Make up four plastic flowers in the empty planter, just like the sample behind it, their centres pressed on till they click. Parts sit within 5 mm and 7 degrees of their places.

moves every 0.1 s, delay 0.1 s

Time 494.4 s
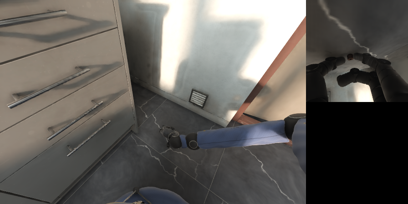C546 R525711383491567574405472514008t500456668i515498669m485475619e645606317 E510545

hold
Rt500500501
hold
Rt500501503
hold
Rt500500503
hold
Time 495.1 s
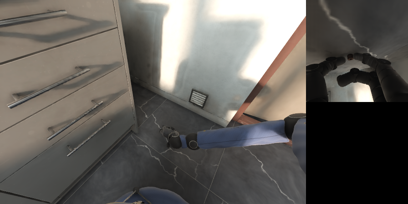C546 R525710383491567574405472514007t500457669i515498669m485475619e645606316 E510545

Rt500499501
Rt500498499
Rt500496499
Rt500496499
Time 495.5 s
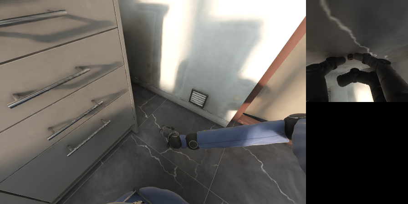C546 R525710383491567574405473514007t500457669i515498669m485475619e645606316 E510545

Rt500497499
R500500500t500498499
R500499500t500499500
Rt500500501
Rt500501502
Rt500502503
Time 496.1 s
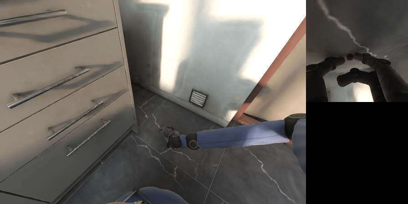C546 R525710383491567574405472514008t500456668i515498669m485475619e645606316 E510545

hold
Rt500507500
hold
hold
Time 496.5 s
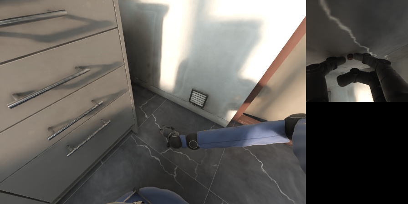C546 R525710383491567574405472514004t500461670i515498669m485475619e645606316 E510545

hold
Rt500501500
hold
hold
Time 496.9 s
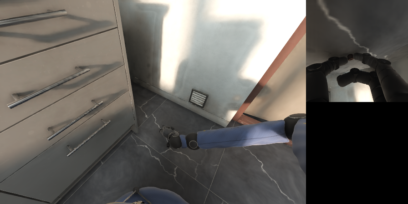C546 R525711383491567574405472514001t500464669i515498669m485475619e645606316 E510545

hold
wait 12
R500497500
R500496500
R500494500
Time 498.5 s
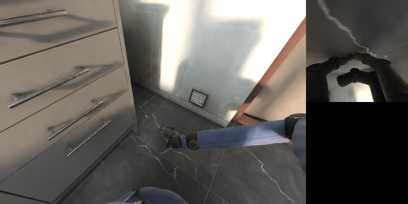C546 R525710383491567574405472514000t500464669i515498669m485475619e645606316 E510545

R500493499
hold
hold
hold
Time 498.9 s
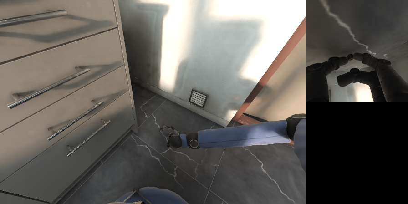C546 R525708383491567574405472514000t500464669i515498669m485475619e646606316 E510545

hold
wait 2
R499499500498500499500
R500498499496500499500
R501498499495501499500
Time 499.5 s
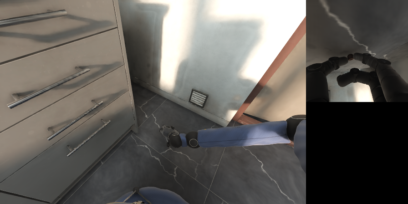C546 R525708383491569572405473514000t500464669i515498669m485475619e647608314 E510545

R502498499494501500500
R502499499494501499500
R502498499494501499500
R501498499494501499500
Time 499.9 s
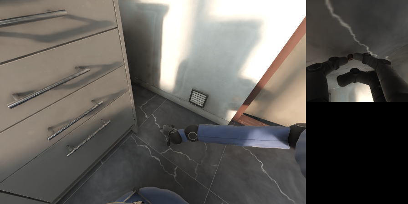C546 R526708382492575566405475518000t500464669i515498669m485475619e648614308 E510545

R501498499494501499500
R501499499495500499500
R501499498495500499500
R501499499494501499500
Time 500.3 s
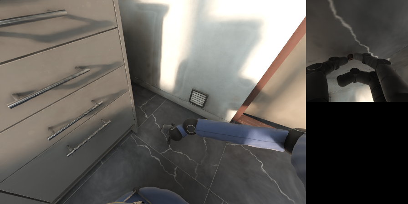C546 R526708381493579560405477520000t500464669i515498669m485475619e646619307 E510545

R501498499494501499500
R501499499494501499500
R501499499494501499500
R501499499494501499500
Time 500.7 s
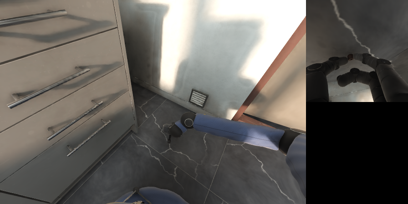C546 R527708381494584554405479523000t500464669i515498669m485475619e642621309 E510545

R501498499494501499500
R501498499494501499500
R501498499494501499500
R501499499494501499500
